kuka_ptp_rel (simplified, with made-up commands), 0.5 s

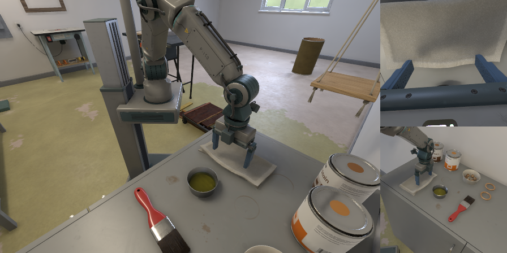R joints 75 39 29 97 -24 50 -83, 375 -435 50, 0 0 -100, 74 -67 0, 110. Torso joints 498. Camera 263 -846 460, -4 81 -59, 100 4 -1

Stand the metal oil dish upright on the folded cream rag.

PTP_REL {A1 2.90, A2 -1.64, A3 0.75, A4 -2.54, A5 1.54, A6 3.91, A7 -4.03}
